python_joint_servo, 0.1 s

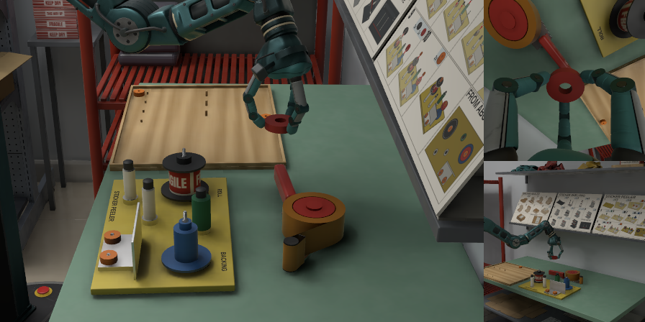R joints -4 47 72 -25 -87 -144, 653 -9 160, 0 0 -100, -78 62 0, 52, tips 0 -33 152, 31 18 152, -30 17 152. Torso joints 673. Base. Camera 1012 -1202 688, -31 84 -44, 94 35 1
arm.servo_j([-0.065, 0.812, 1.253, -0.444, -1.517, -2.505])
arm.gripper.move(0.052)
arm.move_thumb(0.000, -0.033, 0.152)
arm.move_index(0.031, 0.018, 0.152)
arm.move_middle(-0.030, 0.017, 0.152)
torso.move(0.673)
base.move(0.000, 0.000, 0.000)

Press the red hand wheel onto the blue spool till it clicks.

arm.servo_j([0.041, 0.809, 1.264, -0.411, -1.491, -2.564])
arm.gripper.move(0.037)
arm.move_thumb(0.000, -0.022, 0.149)
arm.move_index(0.018, 0.010, 0.147)
arm.move_middle(-0.017, 0.010, 0.148)
